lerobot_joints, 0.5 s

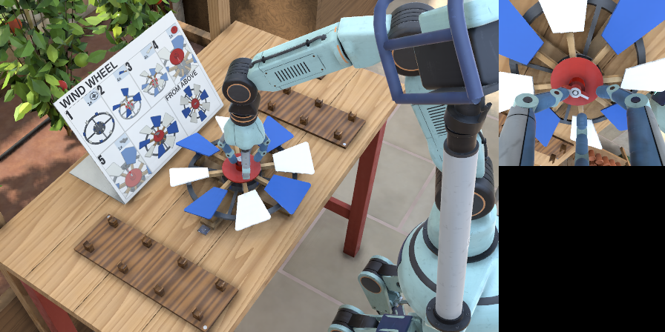R joints -20 11 100 -4 59 -165, 423 153 105, 0 1 -100, -99 -11 0, 49, tips 0 -30 146, 29 17 146, -29 17 146. Torso joints 172. Base. Camera -113 916 1157, 37 -54 -75, -84 -55 -2
{"j1.pos": -20.0, "j2.pos": 10.7, "j3.pos": 100.2, "j4.pos": -4.1, "j5.pos": 58.6, "j6.pos": -164.8, "grip.pos": 34, "thumb_x.pos": 0.0, "thumb_y.pos": -30.2, "thumb_z.pos": 146.1, "index_x.pos": 28.8, "index_y.pos": 16.6, "index_z.pos": 146.3, "middle_x.pos": -29.1, "middle_y.pos": 16.7, "middle_z.pos": 146.3, "t1.pos": 172.0, "forward.pos": 0.0, "left.pos": 0.0, "turn_left.pos": 0.0}

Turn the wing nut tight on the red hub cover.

{"j1.pos": -19.7, "j2.pos": 12.0, "j3.pos": 98.1, "j4.pos": -4.0, "j5.pos": 59.2, "j6.pos": -164.8, "grip.pos": 37, "thumb_x.pos": 0.0, "thumb_y.pos": -34.6, "thumb_z.pos": 146.1, "index_x.pos": 28.8, "index_y.pos": 16.7, "index_z.pos": 146.3, "middle_x.pos": -29.8, "middle_y.pos": 17.5, "middle_z.pos": 146.3, "t1.pos": 172.0, "forward.pos": -0.1, "left.pos": 0.0, "turn_left.pos": 0.0}
